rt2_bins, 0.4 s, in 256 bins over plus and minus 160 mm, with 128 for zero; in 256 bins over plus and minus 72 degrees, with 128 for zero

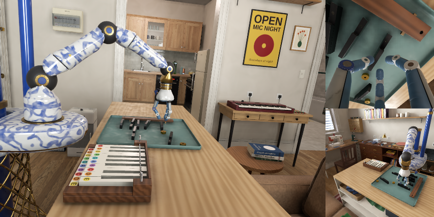R 597 141 923, 0 0 -100, 100 -8 1, 29, tips 0 -22 147, 19 11 147, -19 11 146. Base. Camera 431 -933 1209, 14 97 -22, 99 -13 8

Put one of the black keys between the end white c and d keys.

0 128 127 126 128 128 128 203 128 128 128 128 128 128 128 128 128 128 128 128
